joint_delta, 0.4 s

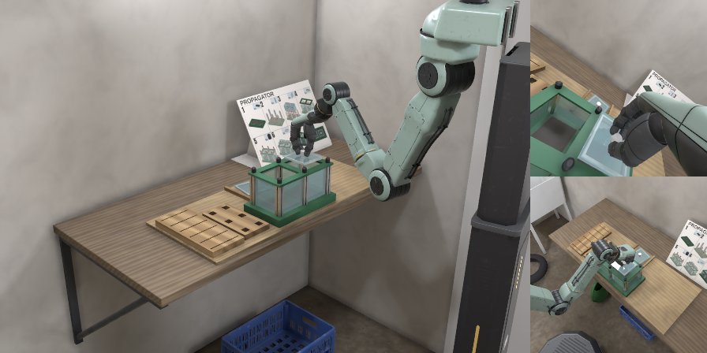R joints 28 18 115 5 -96 -6, 592 -230 1066, 0 0 -100, 94 -34 1, 12, tips 20 39 148, 31 69 150, 8 72 150, -14 52 67. Torso joints 750. Base. Camera -346 1640 1913, 46 -79 -41, -86 -50 0

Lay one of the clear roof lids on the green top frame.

R500492491500515499488t501512496i499494498m500494497r500500500 B500500500
